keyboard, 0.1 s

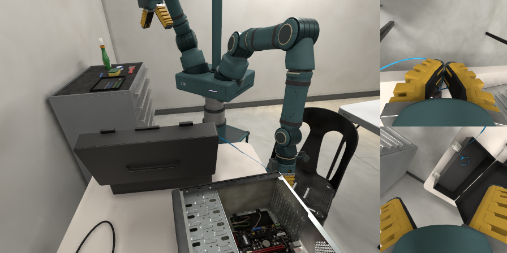R -129 69 832, 0 100 0, 76 0 -65, 87. L 320 611 538, -3 96 -28, 8 -28 -96, 2. Camera 626, -3 52 85, 100 6 0

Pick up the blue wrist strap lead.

L> d2 r20 w1 x1
